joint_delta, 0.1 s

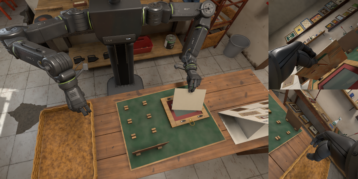R joints 109 51 -95 106 81 -67 41, 556 -172 284, 0 0 -100, 95 30 0, 30, tips 13 18 104, 20 61 105, 5 60 105, -8 33 56, -17 33 50. L joints 92 96 -128 123 -70 -37 148, 478 359 153, 77 -17 -61, -61 6 -79, 0, tips 12 -34 104, 20 -43 105, 5 -43 105, -8 -36 47, -18 -35 43. Torso joints 738. Base. Camera 795 1 808, -49 6 -87, 14 99 -1

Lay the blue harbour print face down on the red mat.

R500500500500500500500499t500500500i500500500m501500500l500500500 L461488503480429456529500t504468481i496517491m498516491r500500500l500500500 B500500500
